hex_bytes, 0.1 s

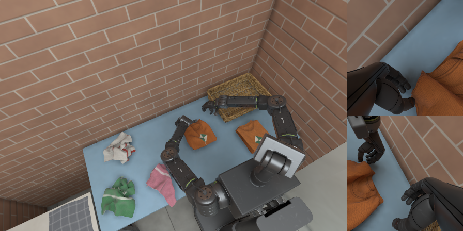R 153 1203 759, 2 100 -2, -82 2 58, 36, tips 12 15 104, 18 64 105, 3 64 105, -10 64 102, -23 66 92. L -25 1291 689, 7 98 -17, 41 -18 -89, 16, tips 13 -25 104, 17 -54 105, 4 -54 105, -10 -54 102, -23 -56 92. Base. Camera 1328, -6 85 52, 100 7 0

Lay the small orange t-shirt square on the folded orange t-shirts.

8068077FE8008008008918008008008008008008008008008008008008008008007FD7FA7FA7FC7FB80CCA8800800800800800800800800800800800800800800800800800800
